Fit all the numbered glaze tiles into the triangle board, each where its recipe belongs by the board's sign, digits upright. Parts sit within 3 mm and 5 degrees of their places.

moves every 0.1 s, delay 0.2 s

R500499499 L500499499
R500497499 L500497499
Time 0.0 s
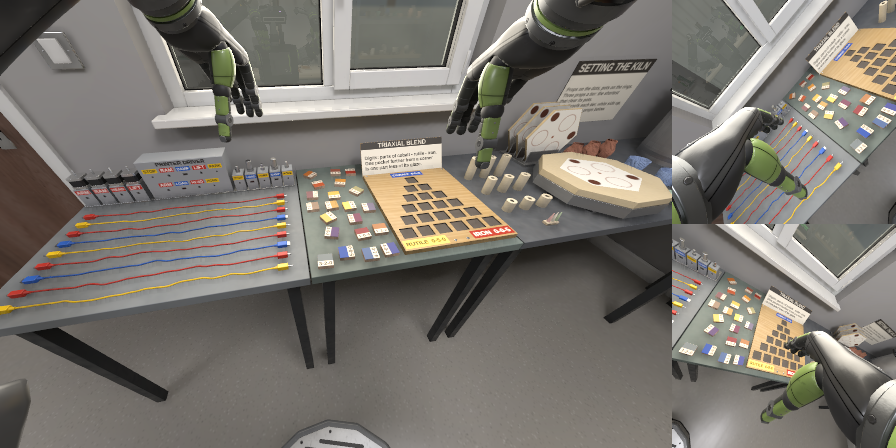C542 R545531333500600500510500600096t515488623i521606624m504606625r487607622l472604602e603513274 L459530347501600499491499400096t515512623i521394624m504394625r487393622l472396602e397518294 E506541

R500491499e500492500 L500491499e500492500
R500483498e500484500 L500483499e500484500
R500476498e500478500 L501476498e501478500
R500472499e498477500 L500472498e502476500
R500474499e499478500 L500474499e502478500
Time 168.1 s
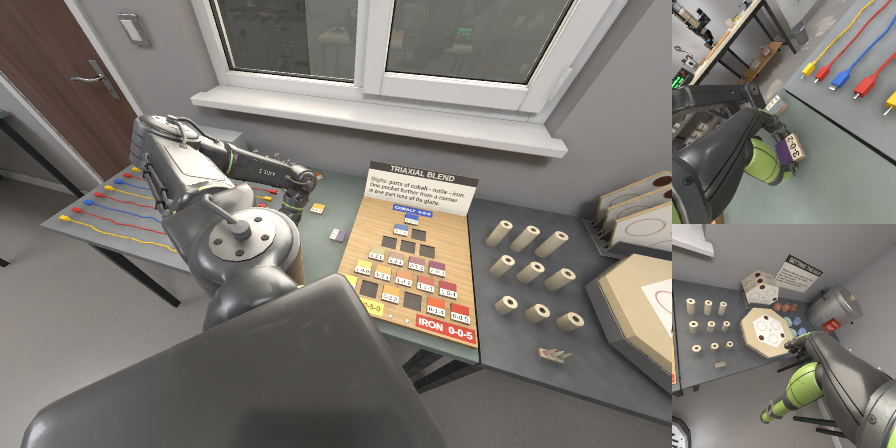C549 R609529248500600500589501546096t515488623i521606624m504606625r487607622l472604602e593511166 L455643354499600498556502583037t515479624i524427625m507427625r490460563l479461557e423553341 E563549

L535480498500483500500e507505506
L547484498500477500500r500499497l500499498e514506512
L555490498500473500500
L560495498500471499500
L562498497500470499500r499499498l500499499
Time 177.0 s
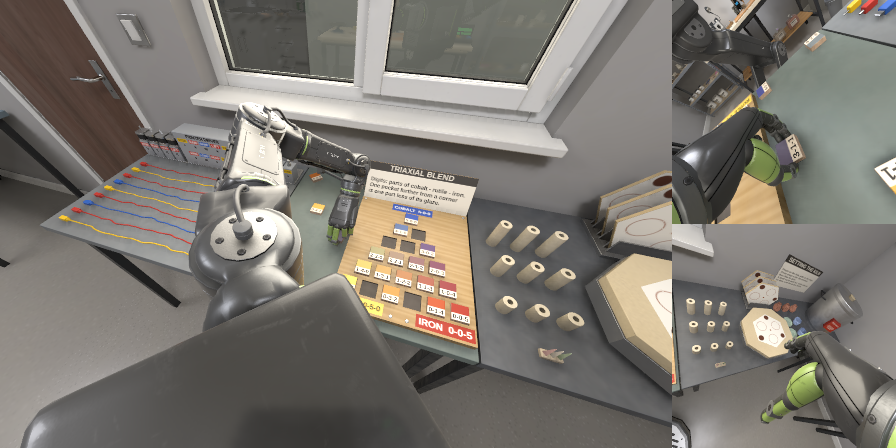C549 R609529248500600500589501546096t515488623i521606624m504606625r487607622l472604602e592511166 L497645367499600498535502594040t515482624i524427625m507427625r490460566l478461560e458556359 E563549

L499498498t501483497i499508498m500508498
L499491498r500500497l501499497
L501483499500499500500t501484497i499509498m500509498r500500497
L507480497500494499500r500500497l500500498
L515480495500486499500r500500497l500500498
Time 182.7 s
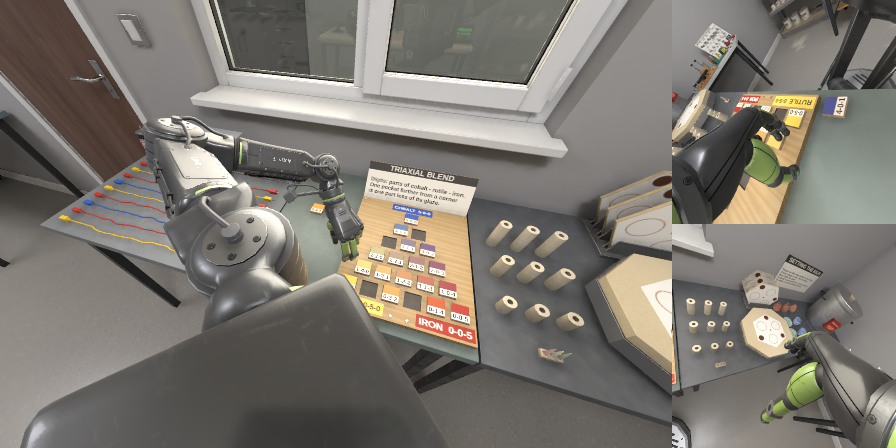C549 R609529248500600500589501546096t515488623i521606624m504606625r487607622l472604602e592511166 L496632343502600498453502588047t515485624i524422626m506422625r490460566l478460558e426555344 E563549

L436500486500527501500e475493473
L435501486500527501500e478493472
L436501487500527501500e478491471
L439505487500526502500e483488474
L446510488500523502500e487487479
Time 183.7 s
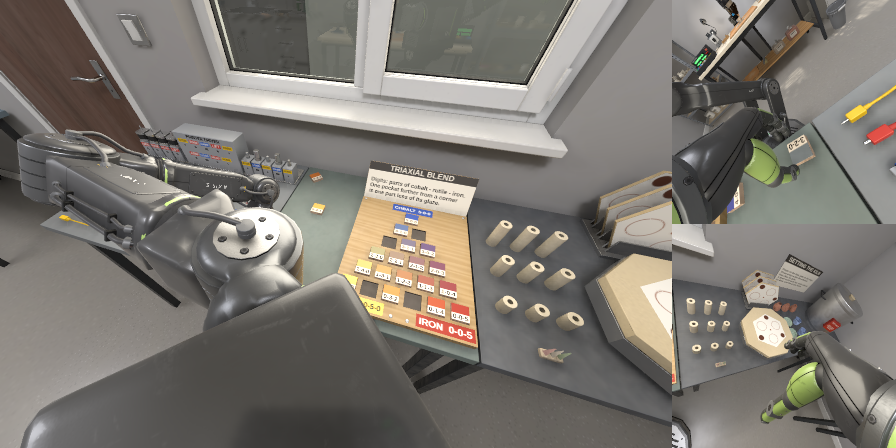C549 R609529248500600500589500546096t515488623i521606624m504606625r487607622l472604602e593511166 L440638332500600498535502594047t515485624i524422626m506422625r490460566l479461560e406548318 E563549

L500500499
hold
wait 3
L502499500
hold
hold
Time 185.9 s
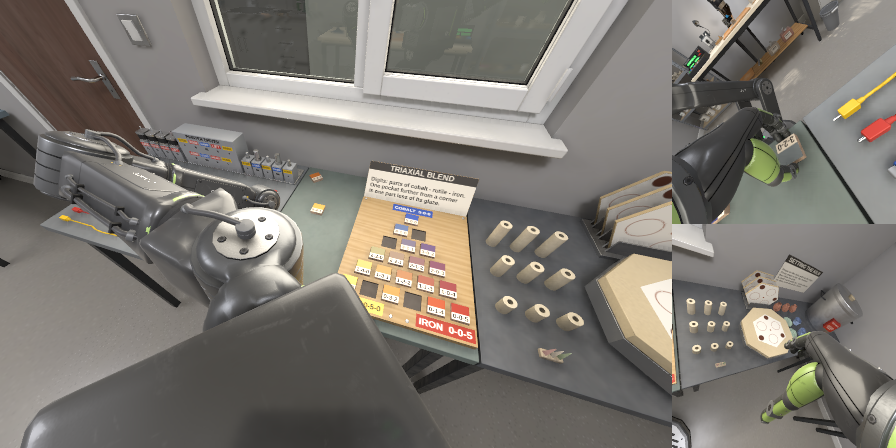C549 R609529248500600500589500546096t515488623i521606624m504606625r487607622l472604602e593511166 L439644331499600498536502593041t515482624i524426626m506426625r490460566l479461560e407549321 E563549

Lt501486497i499506498m500505498r500500497l500500497
L501498499t501482496i499508498m500508497
L501491499r500500497l501500497
L502483499i499509499m500508498r500500497e496497492
L510479502r500500497l501499498e499499497
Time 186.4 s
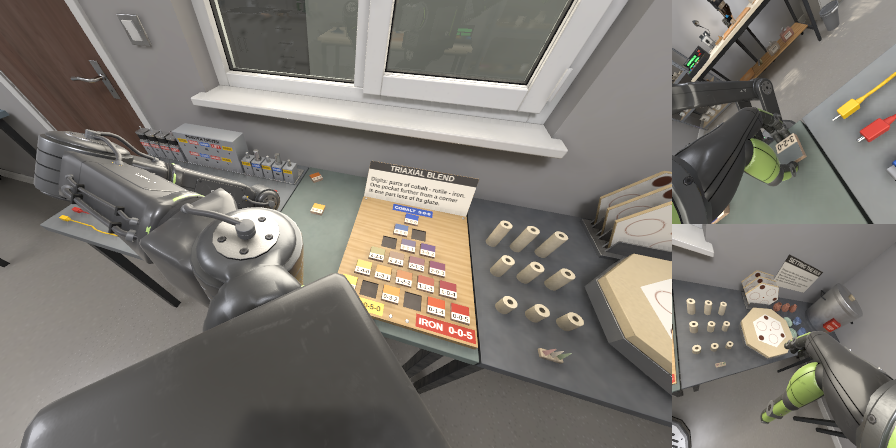C549 R609529248500600500589500546096t515488623i521606624m504606625r487607622l472604602e593511166 L439644331499600498536502593037t515480624i524427625m506427625r490460564l479461557e407549321 E563549

L522478505r500500497l500500498e504502506
L537480509e511504520
L548484513500499500500r500499497l500500498e520509531
L558490516500498500500e530510542
L562496517e540511547
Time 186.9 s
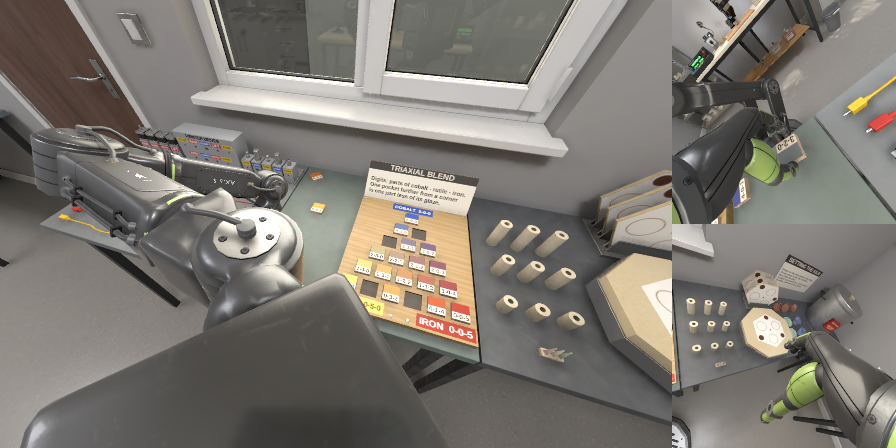C549 R609529248500600500589500546096t515488623i521606624m504606625r487607622l472604602e593511167 L447634334499600499536502593037t515480624i524428626m507428625r490460560l479461554e408549323 E563549

L564498517500498500500r500499498l500499499e546508546
L564499517e551505543
L564499516
L564499516500499499500r499498499l500499499
L564499516500498499500
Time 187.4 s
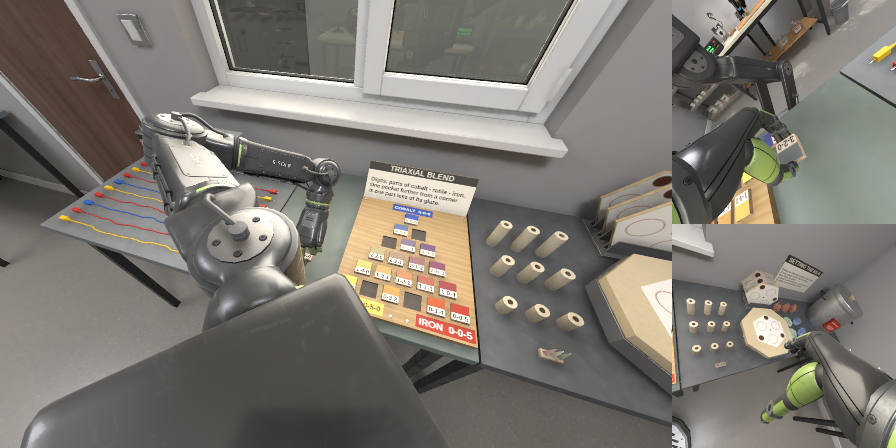C549 R609529248500600500589500546096t515488623i521606624m504606625r487607622l472604602e593511166 L479632343499600498533502594037t515480624i524428626m507428625r490459557l479460552e429553346 E563549

L563499517
L563500516501499500500e563498517
L562500516501499499500
L556502515501499499500
L546507511
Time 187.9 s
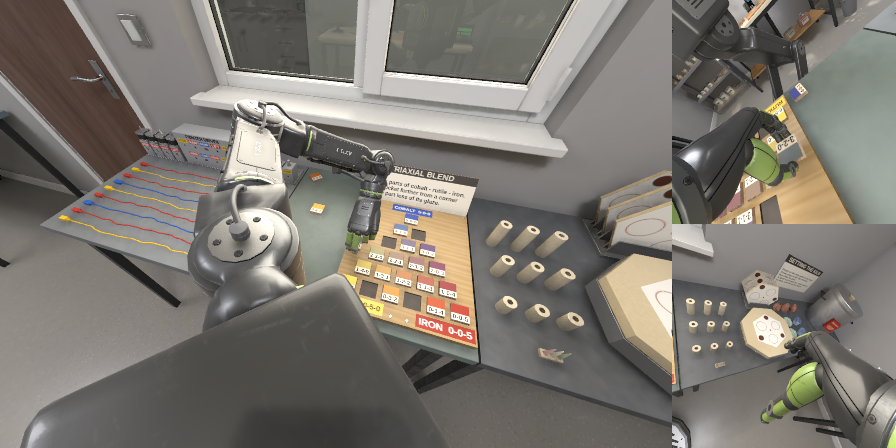C549 R609529248500600500589500546096t515488623i521606624m504606625r487607622l472604602e592511166 L514633352498600497531503595037t515480624i524428626m507428625r490457556l478459551e462554360 E563549

L534508508501499499500
L522507505
L511503502
L504500500
hold
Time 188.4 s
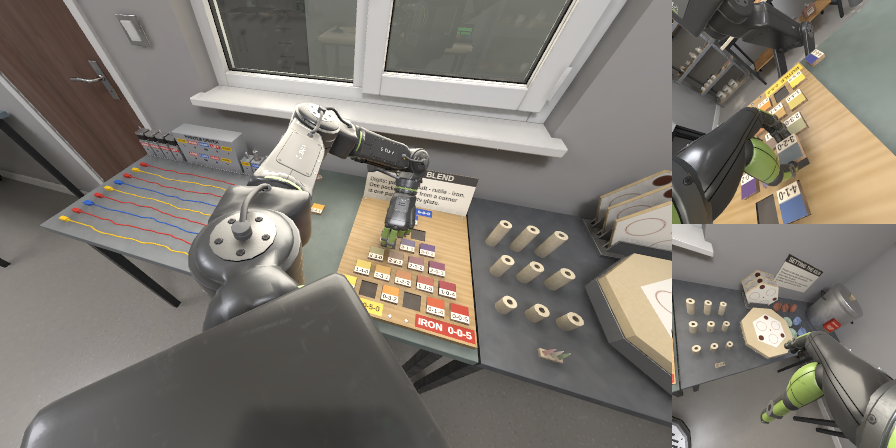C549 R609529248500600500589501546096t515488623i521606624m504606625r487607622l472604602e592511166 L536637358499600498529502596037t515480624i524428626m507428625r490457556l478459551e485557360 E563549

hold
L500499499
hold
hold
hold
hold
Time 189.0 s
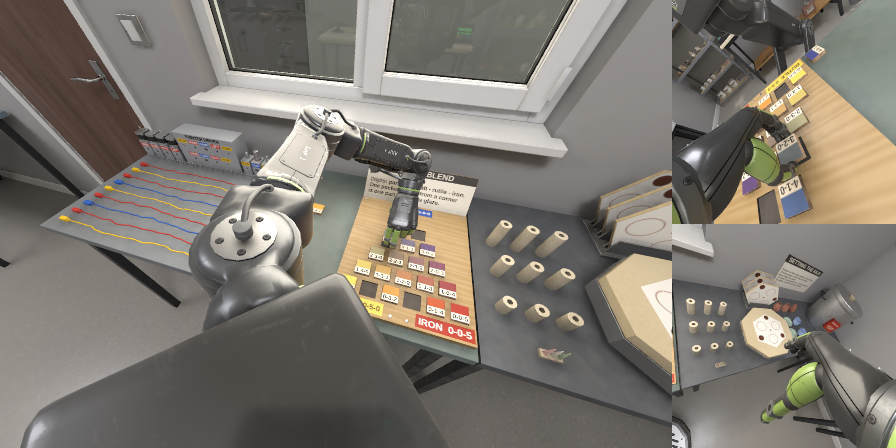C549 R609529248500600500589501546096t515488623i521606624m504606625r487607622l472604602e592511166 L537637359500600498529502596037t515480624i524428626m507428625r490457556l478459551e487557360 E563549

hold
L499498499
L498498499
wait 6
L500501498
L500504498500499500500
L500506498
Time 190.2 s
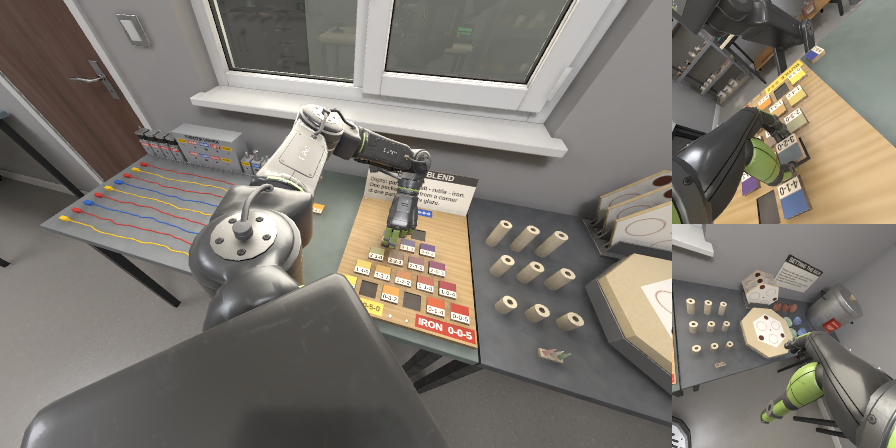C549 R609529248500600500589501546096t515488623i521606624m504606625r487607622l472604602e592511166 L537637359500600498529502596037t515480624i524428626m507428625r490457556l478459551e486557360 E563549

L500506499
L500505499
L499503499
L499501499
hold
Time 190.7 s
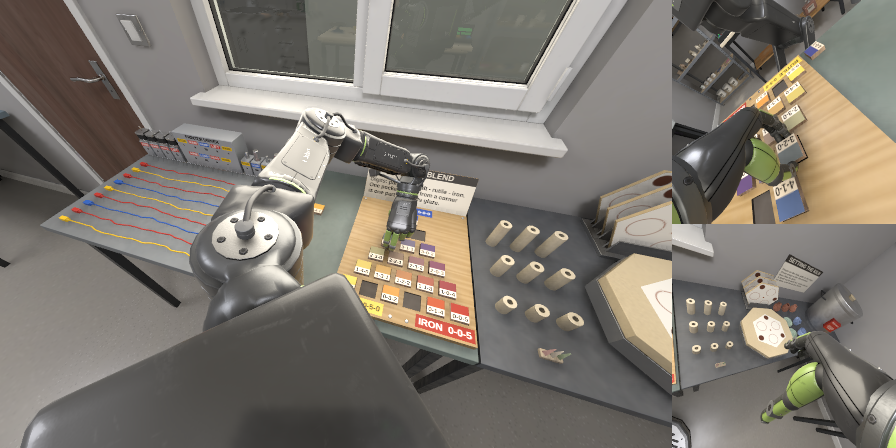C549 R609529248500600500589501546096t515488623i521606624m504606625r487607622l472604602e592511166 L537641358499600498529502596037t515480624i524428626m507428625r490457556l478459551e487558360 E563549

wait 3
Lt500492499i500504499m500504499
L500499499t500499500i500501500m500501500
Lt500502500i500498500m500498500
Lt500502500i500497500m500497500
hold
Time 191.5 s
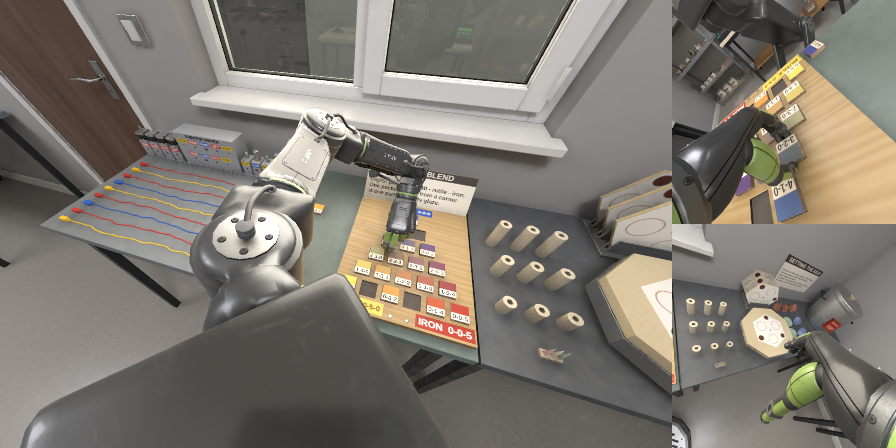C549 R609529248500600500589501546096t515488623i521606624m504606625r487607622l472604602e592511166 L537641359499600498529502596038t515481624i524427626m507427625r490457556l478459551e487559360 E563549

Lt500501500
L499495499m500498500
L499489499
L495484502500504501500t500504500i500495500m500495500r500501502l500501502
L488482508500510501500r500502506l501502505
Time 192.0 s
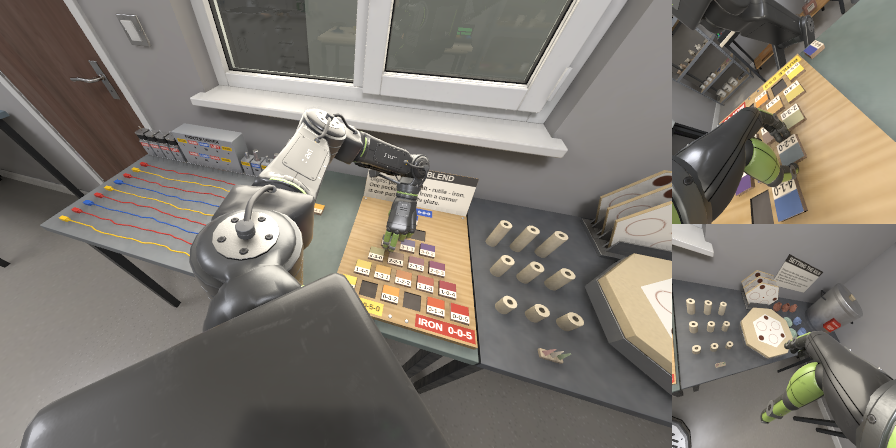C549 R609529248500600500589501546096t515488623i521606624m504606625r487607622l472604602e592511166 L537641359499600498529502596043t515482624i524424626m507425625r490457556l478459551e487559360 E563549

L477485516500518500500i500497500r500501505l500501504
L467488523500527500500
L459492530500534500500r500500502l500500502
L454496535500539500500r500500502e484491501
L451498538501541501500r500500502l501500502
